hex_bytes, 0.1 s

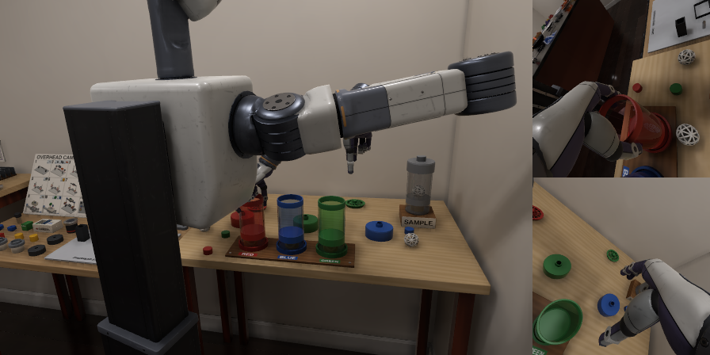R 235 297 1040, 1 100 4, 23 -4 97, 96, tips 15 -12 123, 24 106 124, 7 107 125, -10 41 66, -22 40 60. L -68 425 1066, 0 100 0, 95 0 33, 72, tips 20 -3 124, 24 -90 126, 5 -89 125, -10 -43 56, -22 -41 51. Base. Camera 1391, -1 30 95, 100 5 0

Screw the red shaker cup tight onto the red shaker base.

8008008008008008000008008008008008008008008008008008008008008008007FF8087DD80080080068D80A8C68218037A38007F67B3803800800800800800800800800800
